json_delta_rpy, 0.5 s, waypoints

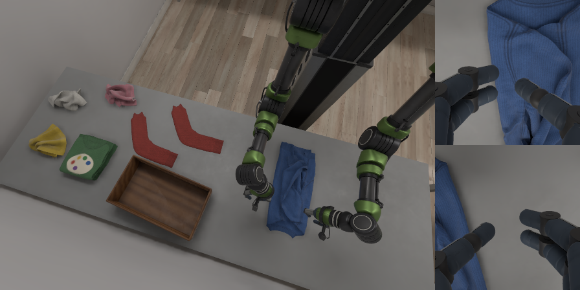R 561 -193 935, 13 -1 -99, -7 -100 0, 24, tips 0 -21 146, 12 20 146, -12 20 147. L 571 66 916, 0 0 -100, -21 -98 0, 16, tips 0 16 144, 12 -17 145, -12 -17 145. Base. Camera 693 -331 1835, -33 -9 -94, -28 96 1

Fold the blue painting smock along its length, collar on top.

{"right": {"position": {"x": 79.6, "y": 116.3, "z": -38.0}, "rotation": {"roll": 0.6, "pitch": 7.2, "yaw": 24.0}, "thumb": {"thumb_x": 0.0, "thumb_y": 0.1, "thumb_z": 0.2}, "index": {"index_x": 0.0, "index_y": -0.1, "index_z": -0.1}, "middle": {"middle_x": 0.0, "middle_y": 0.6, "middle_z": 0.3}}, "left": {"position": {"x": 59.6, "y": 6.3, "z": -19.1}, "rotation": {"roll": 0.2, "pitch": 0.3, "yaw": -7.5}, "grip": 0.19, "thumb": {"thumb_x": 0.0, "thumb_y": 5.5, "thumb_z": 1.8}, "index": {"index_x": 0.0, "index_y": -2.1, "index_z": 0.5}, "middle": {"middle_x": 0.0, "middle_y": -2.1, "middle_z": 0.5}}, "base": {"forward": 0.2, "left": -0.1, "turn_left": 0.0}}
